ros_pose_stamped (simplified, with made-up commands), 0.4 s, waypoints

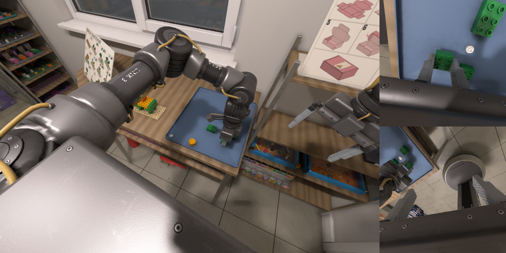R 468 -131 286, -5 21 -98, -32 -93 -18, 110. L 518 89 43, 0 0 -100, 100 9 0, 30. Camera 115 38 625, 53 31 -79, 51 -86 0
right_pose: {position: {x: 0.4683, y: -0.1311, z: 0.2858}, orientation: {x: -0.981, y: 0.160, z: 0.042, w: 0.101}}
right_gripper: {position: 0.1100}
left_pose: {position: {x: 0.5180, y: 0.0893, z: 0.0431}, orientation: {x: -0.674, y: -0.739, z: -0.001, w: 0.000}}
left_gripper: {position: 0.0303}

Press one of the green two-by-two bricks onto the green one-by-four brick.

right_pose: {position: {x: 0.4678, y: -0.1309, z: 0.2861}, orientation: {x: -0.981, y: 0.160, z: 0.042, w: 0.101}}
left_pose: {position: {x: 0.5183, y: 0.1562, z: 0.1005}, orientation: {x: -0.674, y: -0.739, z: -0.001, w: 0.001}}
left_gripper: {position: 0.0004}
